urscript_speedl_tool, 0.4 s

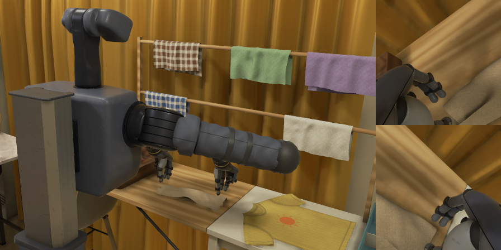R 149 624 1281, -3 100 -6, 45 7 89, 34, tips 15 22 124, 24 71 125, 6 72 125, -10 40 66, -21 39 60. L -76 624 1374, -3 100 -6, -42 -7 -90, 30, tips 15 -24 124, 23 -69 126, 6 -69 125, -10 -40 66, -21 -39 60. Base. Camera 680, 1 28 96, 100 -4 0

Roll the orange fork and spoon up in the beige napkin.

speedl(in_tool([-0.004, 0.023, 0.034, 0.05, -0.01, -0.04]), a=5) # right
rq_move(164) # right
set_thumb([0.000, 0.000, 0.000]) # right
set_index([0.000, 0.000, 0.000]) # right
set_middle([0.000, 0.000, 0.000]) # right
set_ring([0.000, 0.000, 0.000]) # right
set_little([0.000, 0.000, 0.000]) # right
speedl(in_tool([0.006, -0.011, 0.037, -0.04, 0.01, -0.05]), a=5) # left
rq_move(176) # left
set_thumb([0.000, 0.000, 0.000]) # left
set_index([0.000, 0.000, 0.000]) # left
set_middle([0.000, 0.000, 0.000]) # left
set_ring([0.000, 0.000, 0.000]) # left
set_little([0.000, 0.000, 0.000]) # left
set_base([0.000, 0.000, 0.000])
